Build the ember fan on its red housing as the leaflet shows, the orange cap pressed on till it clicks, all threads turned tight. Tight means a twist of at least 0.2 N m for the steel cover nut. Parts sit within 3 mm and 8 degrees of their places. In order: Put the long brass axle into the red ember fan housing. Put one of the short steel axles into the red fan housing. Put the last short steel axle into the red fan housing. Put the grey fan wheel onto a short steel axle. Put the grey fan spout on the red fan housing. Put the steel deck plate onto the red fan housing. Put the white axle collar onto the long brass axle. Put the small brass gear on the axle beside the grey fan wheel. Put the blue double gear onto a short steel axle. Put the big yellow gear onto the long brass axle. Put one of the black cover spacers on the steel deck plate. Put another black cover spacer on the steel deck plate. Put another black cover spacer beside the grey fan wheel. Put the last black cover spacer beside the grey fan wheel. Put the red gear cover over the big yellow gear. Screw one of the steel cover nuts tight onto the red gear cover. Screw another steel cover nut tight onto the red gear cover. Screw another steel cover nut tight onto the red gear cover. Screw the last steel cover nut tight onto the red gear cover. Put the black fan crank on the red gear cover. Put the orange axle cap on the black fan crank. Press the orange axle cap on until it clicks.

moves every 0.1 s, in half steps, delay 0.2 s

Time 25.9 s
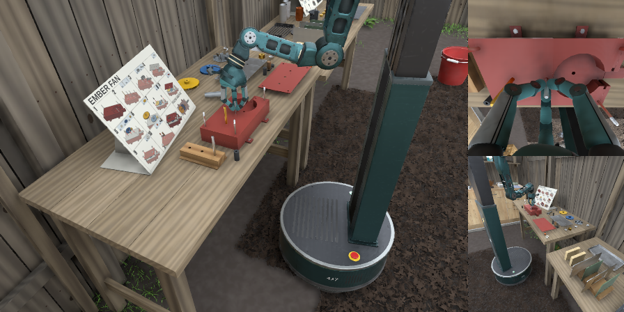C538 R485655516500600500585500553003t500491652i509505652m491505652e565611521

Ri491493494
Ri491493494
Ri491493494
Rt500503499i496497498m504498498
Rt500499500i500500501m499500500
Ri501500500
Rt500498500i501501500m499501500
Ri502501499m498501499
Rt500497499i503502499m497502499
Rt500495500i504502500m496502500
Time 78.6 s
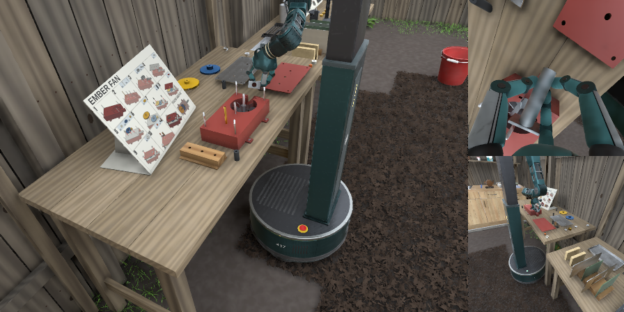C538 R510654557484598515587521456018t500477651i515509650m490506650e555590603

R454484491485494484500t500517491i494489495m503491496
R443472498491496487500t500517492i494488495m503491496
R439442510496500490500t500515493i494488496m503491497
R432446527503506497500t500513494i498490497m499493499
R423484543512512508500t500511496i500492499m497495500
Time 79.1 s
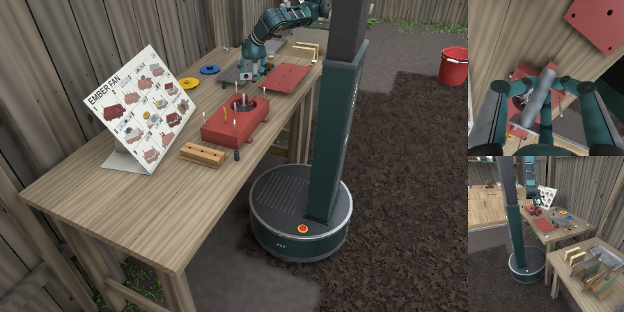C538 R500644554497600503591504458017t500477651i514508649m491505649e568594584

R420528549514512512500t500512494i499491498m498495499
R426556546508506506500t500516493i496490497m501493498
R432570544499500499500t500517492i494489496m503491497
R436578540490494493500t500518492i494488495m503491497
R446576533486494491500t500516492i494488495m502491497
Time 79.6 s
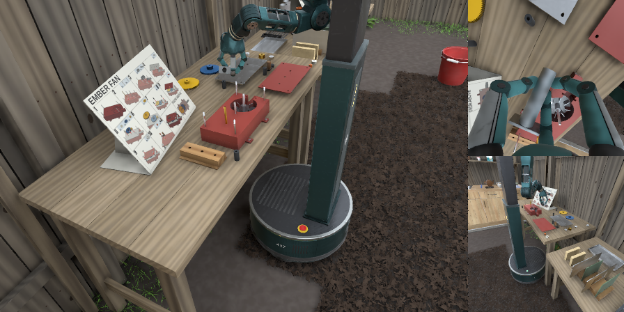C538 R481647565495599510587509452017t500477651i515508649m491505650e560598570

R464570525489496494500t500515493i494488495m502492497
R481558515493498498500i495488495m501492497
R497540506i495488495m501492497
R503522500t500516493i495488496m501492498
R503510497t500514493i498490497m499494499
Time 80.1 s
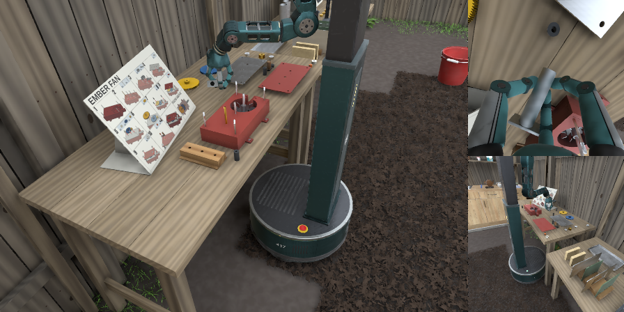C538 R470664572501600500589500455016t500477651i514508649m491505649e551600565

Rt500511495i500492499m497495500
Rt500512495i499492499m498495500
Rt500514494i499492499m498495500
R501502501i498492498m498495499
R501506501i498492498m499495499
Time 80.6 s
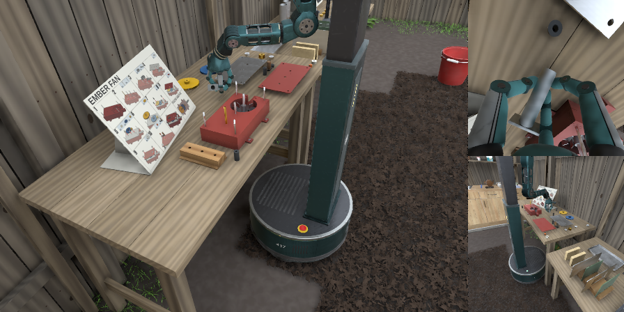C538 R470666571500600501589500455018t500477651i515509650m490506650e552600565

R500510500i498491498m499495499
R497512500i498492498m499495500
R499512501i498492498m499495500
R499510501i498492498m499495499
R500510500i498492498m499495499
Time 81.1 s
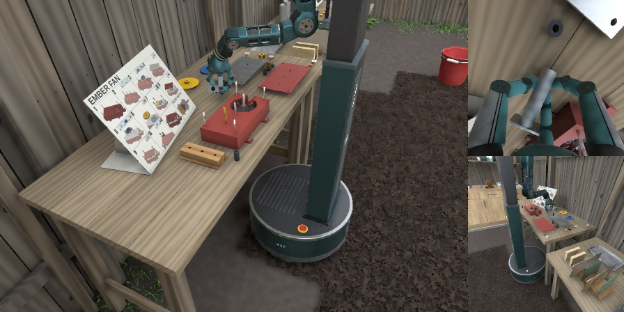C538 R470669572500600501589500455018t500477651i515509650m490506650e551600565

R500510500i498492498m499495499
R500512500i498491498m499495499
R500512500i498491498m499495499
Ri498491498m499495499
Ri498491497m499495499
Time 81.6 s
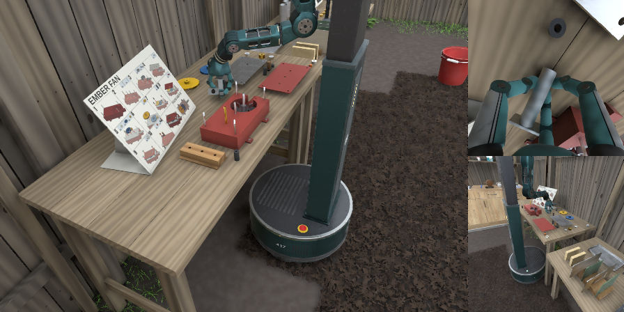C538 R470672572500600501589500455018t500477651i515509650m490506650e550600565

Rt500513494i498491497m499495499
Ri498492497m499495499
R500502500t500512495i497494499m499496500
Rt500505498i499497500m499498500
R500500500t500499500i500500501
